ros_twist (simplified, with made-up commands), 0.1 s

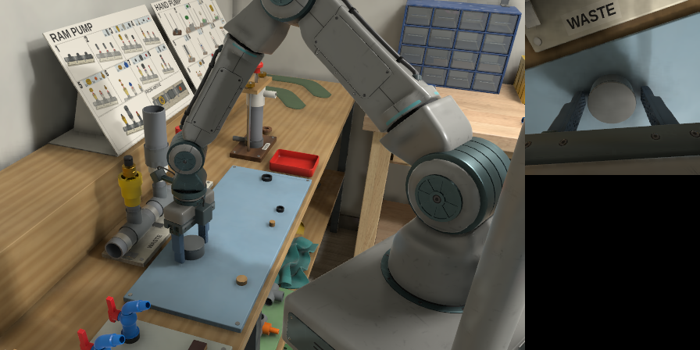R 512 162 807, 0 0 -100, 35 -94 0, 72. Base. Camera -204 589 1433, 67 -57 -48, -64 -77 4

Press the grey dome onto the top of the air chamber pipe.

twist: {linear: {x: 0.000, y: 0.000, z: 0.000}, angular: {x: 0.00, y: 0.00, z: 0.00}}
gripper: {position: 0.072}
cmd_vel: {linear: {x: 0.000, y: 0.000}, angular: {z: 0.00}}
